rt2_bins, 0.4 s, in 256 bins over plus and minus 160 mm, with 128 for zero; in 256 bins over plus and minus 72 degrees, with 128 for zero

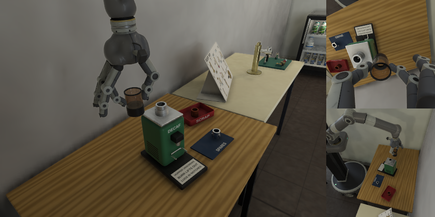R 719 -158 273, 1 0 -100, 64 77 0, 42, tips 0 -34 175, 30 95 176, 0 31 177, -30 98 176. Camera 420 292 544, 36 -78 -51, -92 -39 -6

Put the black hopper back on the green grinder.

0 105 99 148 128 128 158 210 128 128 128 128 128 128 128 128 128 128 128 128
